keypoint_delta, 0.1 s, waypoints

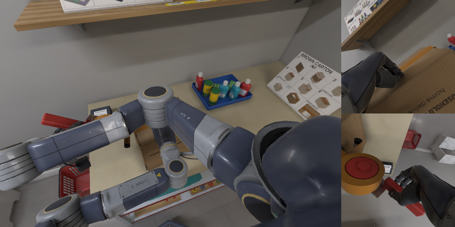R -311 427 302, -2 16 99, -36 92 -16, 13, tips 26 34 124, 25 65 126, 4 59 123, -12 54 121, -27 59 109. L -23 555 384, -16 76 63, 19 65 -74, 0, tips 12 -49 121, 21 -50 126, 3 -54 127, -12 -47 122, -28 -49 109. Base. Head -29 50. Camera 829, 0 77 64, 100 0 0

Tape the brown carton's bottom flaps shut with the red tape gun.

R500500499494512499504488503t485530485i495475490m501493496r500501501l500500500 L499503501502502497502502498t504500501i500505499m500504498r500500500 B500500500
